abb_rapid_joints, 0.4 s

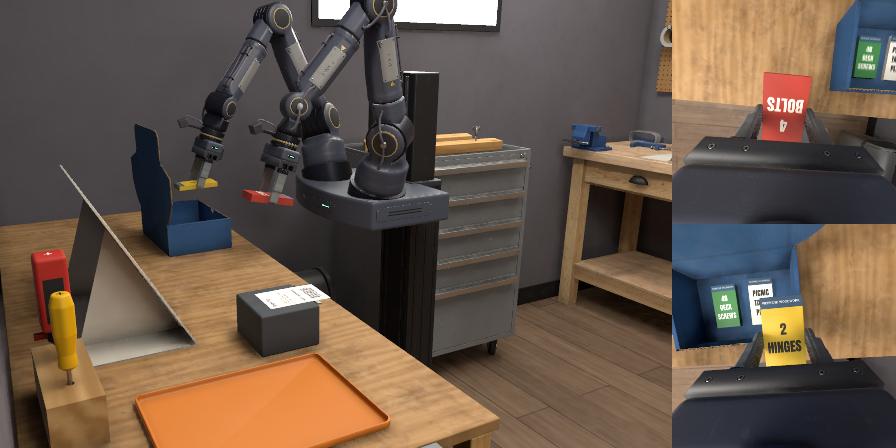R joints -34 32 -26 114 -28 22 33, 485 -142 142, 35 0 -94, 1 -100 1, 58. L joints -47 20 -47 127 -16 20 15, 416 203 161, 34 0 -94, 0 -100 0, 57. Torso joints 584. Base. Camera 1006 1571 494, -48 -84 -26, -87 49 1
T_ROB_R: MoveAbsJ [-33.5,32.3,-25.7,113.9,-27.6,22.0,33.4], vmax, fine, tool0;
T_ROB_R: g_MoveTo 57.5;
T_ROB_L: MoveAbsJ [-47.0,20.2,-47.3,127.1,-16.0,20.0,14.6], vmax, fine, tool0;
T_ROB_L: g_MoveTo 57.4;
Set_torso [583.9];
Set_base [0.0,0.0,0.0];

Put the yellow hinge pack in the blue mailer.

T_ROB_R: MoveAbsJ [-30.5,48.1,-21.8,99.8,-24.5,19.6,34.7], vmax, fine, tool0;
T_ROB_R: g_MoveTo 44.8;
T_ROB_L: MoveAbsJ [-47.3,20.1,-47.5,127.2,-16.1,20.1,14.7], vmax, fine, tool0;
T_ROB_L: g_MoveTo 46.3;
